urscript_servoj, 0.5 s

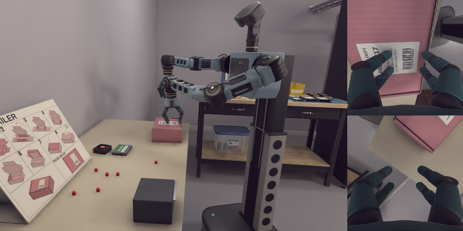R joints 80 68 -76 111 88 -95 20, 442 -299 203, 0 0 -100, 93 38 0, 46, tips 18 -31 131, 19 31 131, -19 31 131, -19 -31 131. L joints 58 -13 -63 60 50 -103 48, 443 -101 92, -10 2 -99, -97 24 10, 54, tips 18 38 131, 19 -32 131, -19 -31 131, -19 38 131. Torso joints 772. Base. Camera 736 1171 464, -22 -94 -25, -98 22 3
servoj([1.4007, 1.1876, -1.3336, 1.9335, 1.5377, -1.6655, 0.3497]) # right
rq_move(151) # right
set_thumb([0.018, -0.031, 0.131]) # right
set_index([0.019, 0.031, 0.131]) # right
set_middle([-0.019, 0.031, 0.131]) # right
set_ring([-0.019, -0.031, 0.131]) # right
servoj([1.0097, -0.2229, -1.0971, 1.0419, 0.8691, -1.7933, 0.8351]) # left
rq_move(131) # left
set_thumb([0.018, 0.038, 0.131]) # left
set_index([0.019, -0.032, 0.131]) # left
set_middle([-0.019, -0.031, 0.131]) # left
set_ring([-0.019, 0.038, 0.131]) # left
set_torso([0.772])
set_base([0.000, 0.000, 0.0000])

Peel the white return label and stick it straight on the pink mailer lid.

servoj([1.4017, 1.1889, -1.3326, 1.9353, 1.5388, -1.6668, 0.3502]) # right
set_index([0.019, 0.031, 0.132]) # right
servoj([1.0847, -0.2037, -1.1559, 1.0549, 0.9100, -1.7360, 0.8611]) # left
rq_move(181) # left
set_thumb([0.018, 0.027, 0.130]) # left
set_index([0.019, -0.019, 0.129]) # left
set_middle([-0.019, -0.018, 0.129]) # left
set_ring([-0.019, 0.024, 0.130]) # left
set_base([0.000, 0.000, 0.0004])
